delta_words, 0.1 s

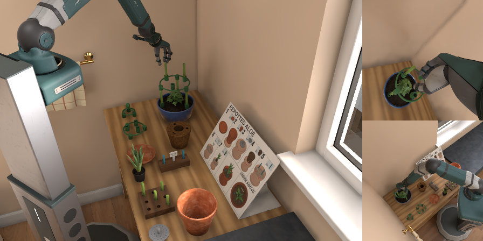R -120 821 1606, -3 100 0, 63 2 78, 25, tips 15 26 125, 21 67 125, 3 67 126. Base. Camera 1164, -2 60 80, 100 3 0

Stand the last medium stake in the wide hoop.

R left 7 down 10 near 55 cw 2 close 1t500500500i500499500m501500500 B500500500
